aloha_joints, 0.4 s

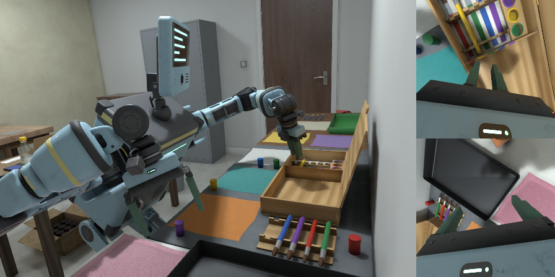R joints 150 81 -83 124 -82 100 -87, 435 -390 201, 33 0 -94, -72 -65 -25, 110. L joints 149 47 -105 101 -89 93 104, 562 297 124, 16 22 -96, 79 -62 -1, 26. Torso joints 273. Base. Camera 759 -816 495, -45 86 -25, 89 44 -9
[2.600, 0.822, -1.841, 1.768, -1.555, 1.626, 1.807, 0.24, 2.621, 1.415, -1.454, 2.162, -1.439, 1.738, -1.522, 1.00, 0.273, 0.000, 0.000, 0.000]

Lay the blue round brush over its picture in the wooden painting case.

[2.581, 0.789, -1.797, 1.814, -1.564, 1.577, 1.601, 0.24, 2.621, 1.415, -1.454, 2.162, -1.439, 1.738, -1.522, 1.00, 0.273, 0.000, 0.000, 0.000]
